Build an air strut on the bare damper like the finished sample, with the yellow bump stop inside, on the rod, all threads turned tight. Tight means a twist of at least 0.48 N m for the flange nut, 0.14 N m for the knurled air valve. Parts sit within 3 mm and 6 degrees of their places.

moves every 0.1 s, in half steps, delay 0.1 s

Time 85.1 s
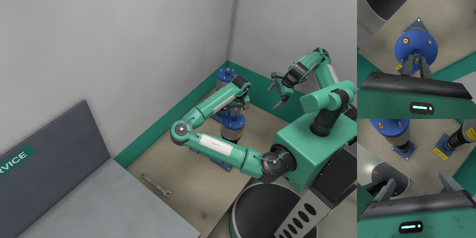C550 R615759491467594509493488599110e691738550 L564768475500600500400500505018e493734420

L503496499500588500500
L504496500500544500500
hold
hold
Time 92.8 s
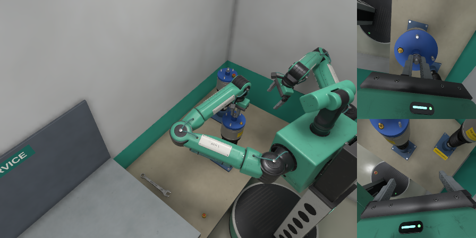C550 R615759491467594509493488599110e691738550 L564769475500600500420500560018e493738422

L503496497500498500500
hold
L500500500500492500500
L500500500500454500500
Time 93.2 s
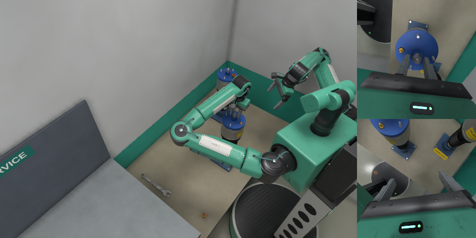C550 R616758491467594509493488599110e691738550 L564768475500600500420500560034e493737422

L501500498500412500500e499480491
L502498496502390501500
L501498498502386501500
L501498498502384501500e502474490
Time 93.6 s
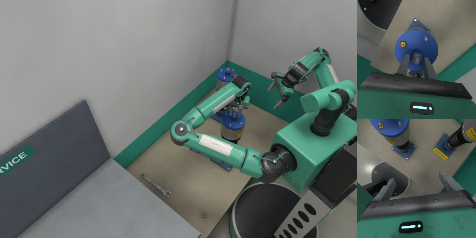C550 R615759491467594509493488599110e691738550 L564769475500600500401500512034e493734421

L501498498500384500500
L501498498502384501500
L501498498502386501500e502474490
L501498498502386501500
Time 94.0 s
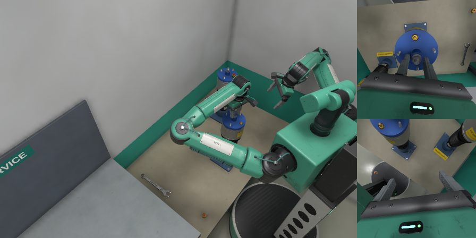C550 R616759491467594509493488599110e691738550 L564768475500600500425500434034e494729419

L501498498502386501500e506472492
L501500498500386500500
L501498498500386500500e506474492
L501498498502384501500
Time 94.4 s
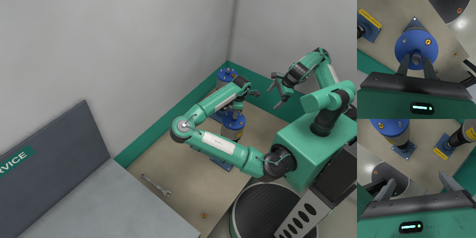C550 R616759491467594509493488599110e691738550 L564769475500600500498500400034e494723416

L502498496502384501500e507468488
L502498496502386501500
L501498498501386503500
L503498499501384503500e510470496
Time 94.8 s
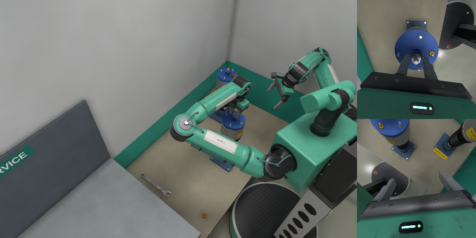C550 R615759491467594509493488599110e691738550 L564768475500600500573500431034e496716414

L501498498502384501500
L501498498502386501500e511466489
L501498498502386501500
L501498498501384503500
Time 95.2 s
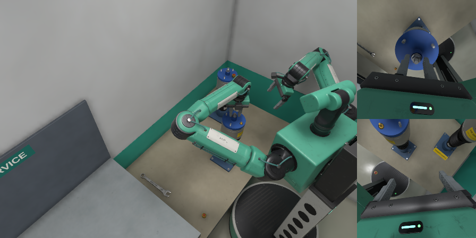C550 R616759491467594509493488599110e691738550 L564768475500600500600500498034e498710412

L501500498501384503500e514468493
L501498498502386501500
L501498498502390501500e517464490
L502498496500412500500
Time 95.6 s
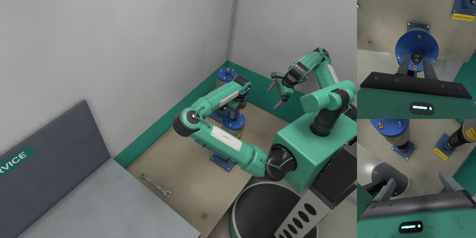C550 R615759491467594509493488599110e691738550 L564768475500600500561500580034e501703410

L501498498499440502500
L501500498500464500500
L501498498502480501500
L501498498502490501500
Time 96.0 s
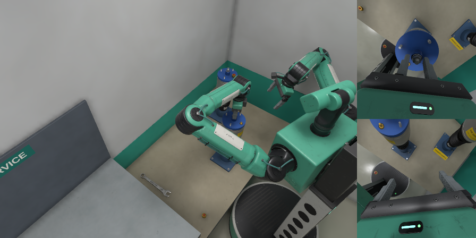C550 R616759491467594509493488599110e691738550 L564768475500600500516500599034e503698409

hold
hold
L501498498500502500473
hold
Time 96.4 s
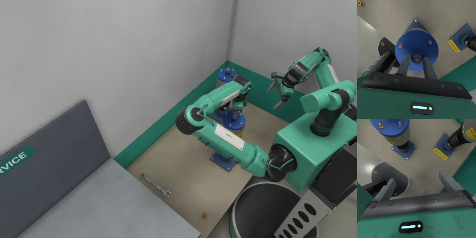C550 R616759491467594509493488599110e691738550 L564768475500600500512500599034e503698409

hold
hold
L500500496500506500500
L502500496498544499500
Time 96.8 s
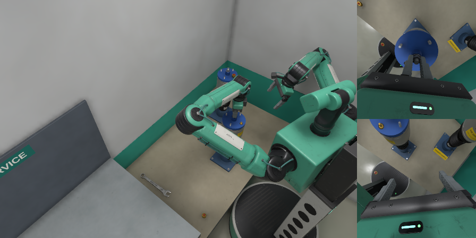C550 R616759491467594509493488599110e691738550 L564768476500600500512500599018e503698409

L502500496498586499500
L502500496498608499500e485534511
L502498496498612499500
L502498496498612499500
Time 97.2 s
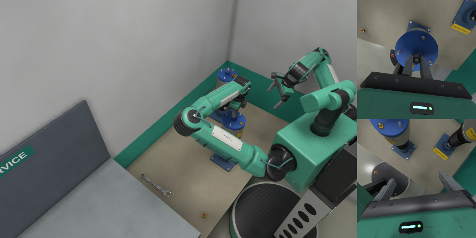C550 R615759491467594509493488599110e691738550 L564768476500600501559500581018e501702410

L502498496496612498500e486534513
L502498496496612498500
L502498496498610499500
L502498496498610499500e490532513
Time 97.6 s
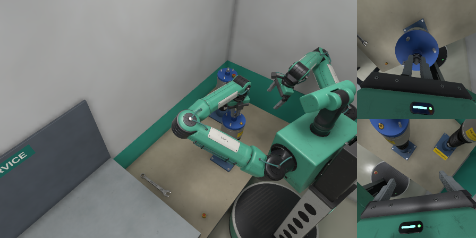C550 R615758491467594509493488599110e691738550 L564768476500600500599500513018e498709412

L502498496498610499500
L503498497498612499500
L503498497498612499500e493530512
L503498497498612499500
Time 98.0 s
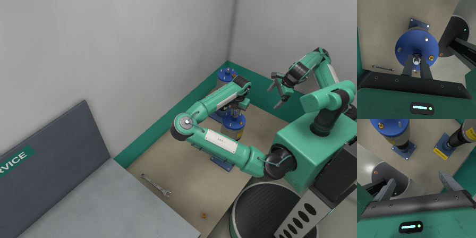C550 R615759491467594509493488599110e691738550 L564769475500600500578500438018e496716414

L503498497498612499500
L503498497498610499500e493530510
L503498497496610498500
L503498497496612498500
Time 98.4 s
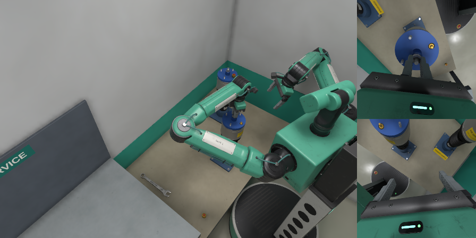C550 R615759491467594509493488599110e691738550 L564769475500600501519501402018e494722416

L503498497496612498500e495528511
L503498497498610499500
L503498497498610499500
L503498497498610499500e496526509
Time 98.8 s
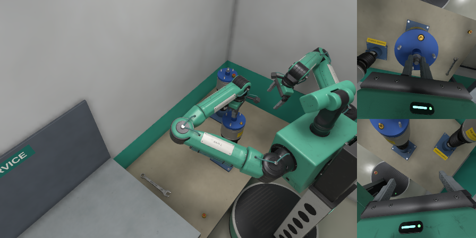C550 R615759491467594509493488599110e691738550 L564769475500600500434500424018e494728418

L503498497498612499500
L503498497498612499500
L503498497496610498500e501526513
L503498497498610499500
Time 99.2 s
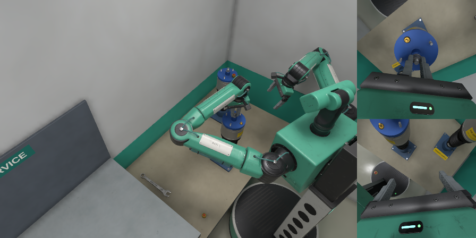C550 R615759491467594509493488599110e691738550 L564769475500600501400500495018e493734420

L503498497498604499500
L503498497498568499500
hold
L503498497500504500500
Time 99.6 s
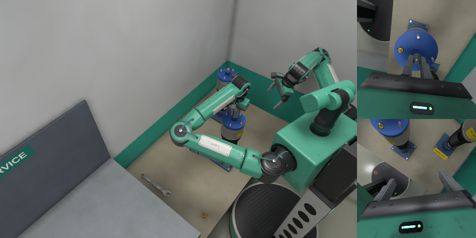C550 R615759491467594509493488599110e691738550 L564769475500600500419500559018e493738422

hold
L503498497500500500516
hold
hold
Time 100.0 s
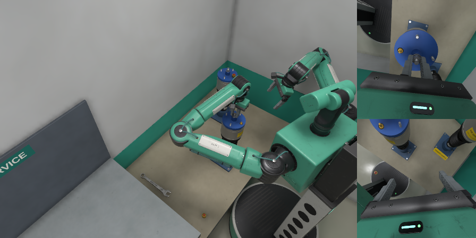C550 R615759491467594509493488599110e691738550 L564769475500600500421500561031e493738422

hold
L500498500500492500500
L500498500500452500500e502486496
L503498499500410500500
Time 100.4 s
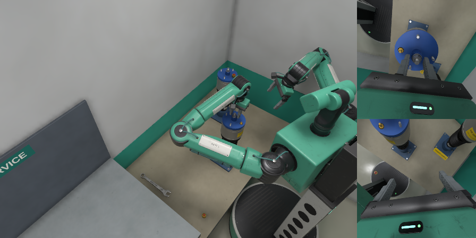C550 R615759491467594509493488599110e691738550 L564769475500600500417500556034e493738422

L502498496502390501500
L501498498502386501500e500474489
L501500498500386500500
L501498498500384500500e502472490
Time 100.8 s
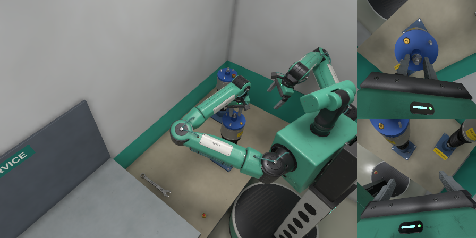C550 R615758491467594509493488599110e691738550 L564769475500600500402500481034e493733420

L501498498502384501500
L501498498502384501500
L501498498502386501500e504474491
L501498498502386501500
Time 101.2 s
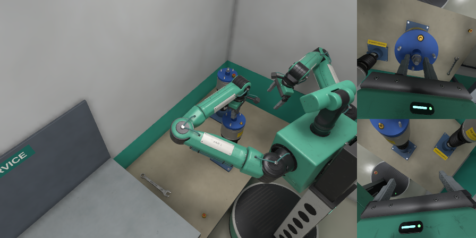C550 R616759491467594509493488599110e691738550 L564769475500600500449500414034e494728418

L501498498502386501500e505470489
L502500496500386500500
L501498498500386500500
L501498498502384501500e509470493
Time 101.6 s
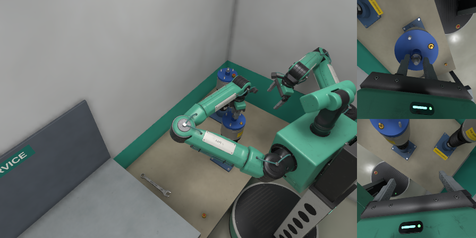C550 R616759491467594509493488599110e691738550 L564769475500600500529500404034e495722416

L501498498501384503500
L502498496501386503500
L501500498502386501500e508470490
L501498498502384501500
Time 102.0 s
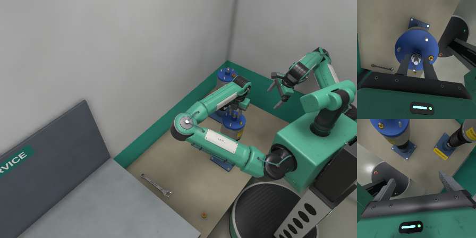C550 R616759491467594509493488599110e691738550 L564769475500600500590500457034e496716414

L501498498502384501500
L501498498502386501500e512470492
L501498498501386503500
L501498498501386503500
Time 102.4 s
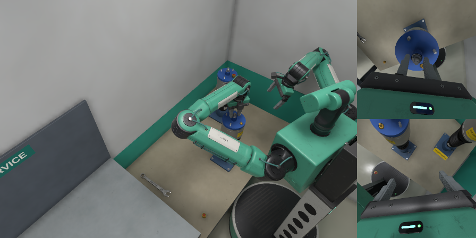C550 R615759491467594509493488599110e691738550 L564769475500600500592500538034e498709412

L501498498502384501500e516466492
L501498498502390501500
L502498496502412501500
L502500496500438500500
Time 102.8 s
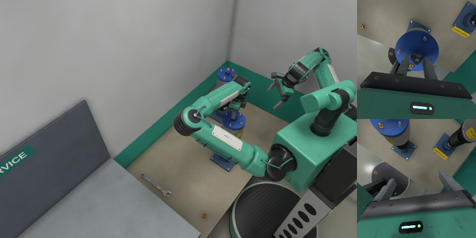C550 R615759491467594509493488599110e691738550 L564769475500600500537500593034e501701410

L501498498500464500500
L500498500499480502500
hold
L502500496500498500500
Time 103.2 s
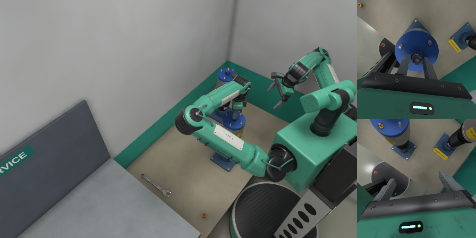C550 R615759491467594509493488599110e691738550 L564769475500600500513500599034e503699409

hold
L501498498500500500473
hold
hold
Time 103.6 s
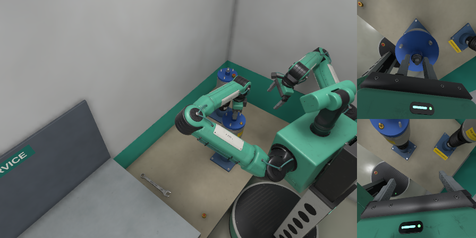C550 R615759491467594509493488599110e691738550 L564769475500600500512500599022e503699409

hold
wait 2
L502498496500524500500e497504501
L502498496500566500500
L502498496499598497500
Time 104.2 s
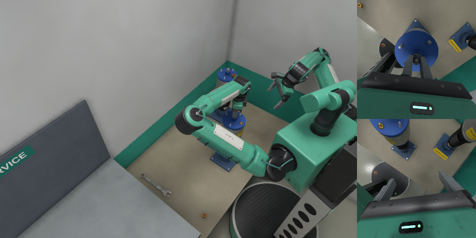C550 R616759491467594509493488599110e691738550 L564769476500600500518500598018e503699409

L502498496499610497500
L502498496498612499500e486534512
L502498496498612499500
L502498496498612499500
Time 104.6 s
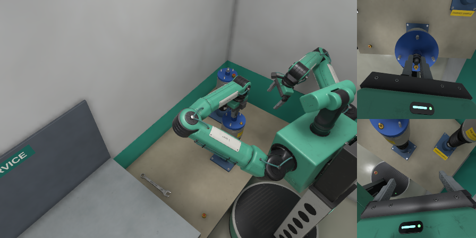C550 R615759491467594509493488599110e691738550 L564769476500600501580500560018e499706411

L502498496498612499500e488532512
L502498496498612499500
L502498496498612499500
L502498496498612499500
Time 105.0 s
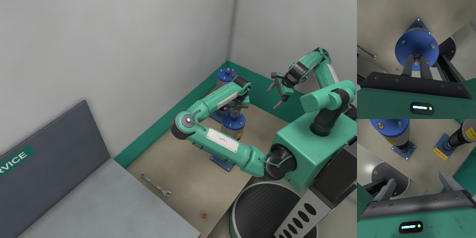C550 R615758491467594509493488599110e691738550 L564769476500600501599500484018e497712413

L502498496498612499500e493528510
L502498496498612499500
L502498496498612499500
L502498496498610499500
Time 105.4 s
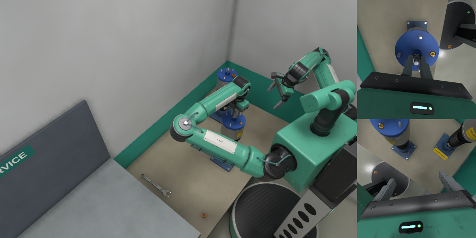C550 R616759491467594509493488599110e691738550 L564769475500600501556501417018e495719415

L503498497498610499500e498528514
L503498497498612499500
L503498497498612499500
L503498497496612498500e497526512
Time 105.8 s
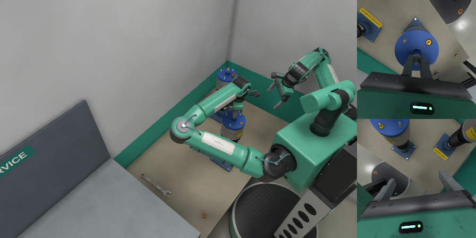C550 R615759491467594509493488599110e691738550 L564769475500600501479501402018e494725417

L503498497498610499500
L503498499498610499500
L503498499498612499500
L503498499498612499500e498524510
